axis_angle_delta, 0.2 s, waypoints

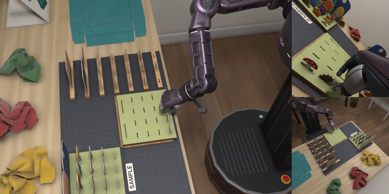R 536 63 64, 10 -11 -99, 99 -7 11, 7, tips 12 25 104, 13 53 105, 5 37 62, -8 33 56, -18 33 50. Base. Camera 727 744 1206, -9 -55 -83, -99 16 0

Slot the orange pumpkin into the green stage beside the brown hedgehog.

position: 0.4 -1.3 2.0; rotation: 0.06 0.27 -0.96 0.5; gripper: 0.7; thumb: 0.0 0.0 0.0; index: -0.1 0.1 0.0; middle: 0.0 0.0 0.0; ring: 0.0 0.1 -0.1; little: 0.0 0.0 0.0
base: 0.0 0.0 0.0
